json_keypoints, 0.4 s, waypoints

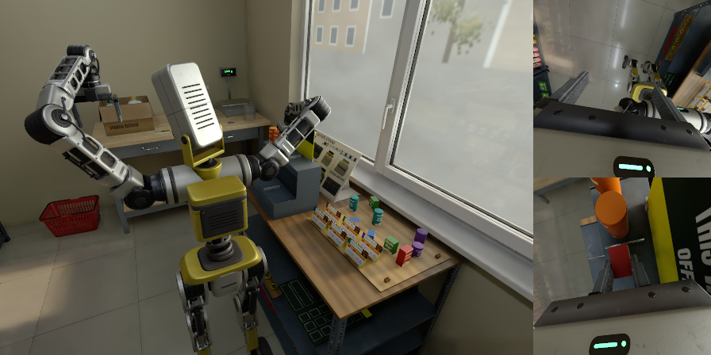R 447 -518 332, 47 -2 -88, -3 -100 0, 29. L 272 298 584, 0 0 -100, 0 -100 0, 110. Base. Camera -829 172 874, 80 -37 -48, -42 -91 0
{"right": {"points": [390.3, -515.7, 438.0, 447.7, -493.0, 332.1, 445.9, -542.4, 332.1]}, "left": {"points": [271.6, 298.2, 704.0, 271.7, 233.2, 584.0, 271.6, 363.2, 584.1]}, "base": [0.0, 0.0, 0.000]}

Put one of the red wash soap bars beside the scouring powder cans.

{"right": {"points": [390.9, -515.8, 430.5, 447.6, -498.8, 324.4, 446.3, -536.7, 324.4]}, "left": {"points": [271.5, 298.4, 704.0, 271.5, 233.4, 584.0, 271.5, 363.4, 584.0]}, "base": [-0.2, 0.0, 0.000]}
